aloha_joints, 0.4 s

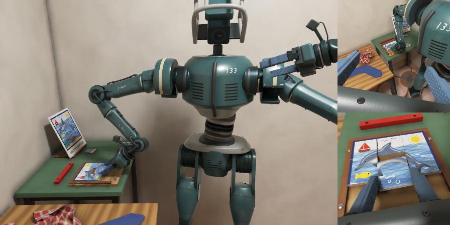R joints 20 79 -93 128 3 -103 -27, 168 -485 857, 14 -81 -57, -96 -25 12, 55. L joints 52 51 -6 114 -39 91 -49, 309 179 1329, -23 -92 -32, -89 33 -32, 110. Torso joints 479. Base. Camera 1142 101 1425, -93 -26 -27, -27 96 -3
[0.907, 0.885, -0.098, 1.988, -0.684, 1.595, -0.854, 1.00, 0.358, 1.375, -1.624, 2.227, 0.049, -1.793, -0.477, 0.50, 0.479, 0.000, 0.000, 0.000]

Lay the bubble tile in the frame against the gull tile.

[0.907, 0.885, -0.098, 1.988, -0.684, 1.594, -0.854, 1.00, 0.315, 1.386, -1.644, 2.219, -0.053, -1.746, -0.346, 0.59, 0.479, 0.000, 0.000, 0.000]
